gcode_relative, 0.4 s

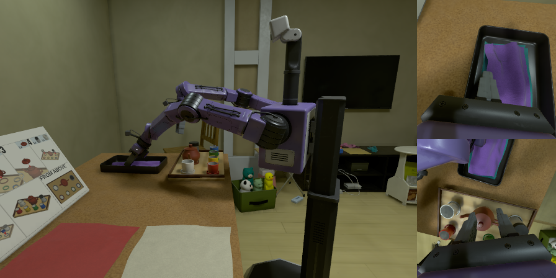R 576 79 183, 8 17 -98, 76 -65 -5, 45. L 752 278 36, 54 32 -78, 40 -91 -10, 0. Base. Camera -138 1044 410, 48 -85 -22, -87 -49 -1

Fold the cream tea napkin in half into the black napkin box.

T1 G91 G1 X-9.7 Y6.9 Z-0.8 A-1.5 B0.3 C2.8 S44.9
T2 G91 G1 X-9.9 Y-3.1 Z43.1 A-5.0 B2.7 C3.4 S15.7
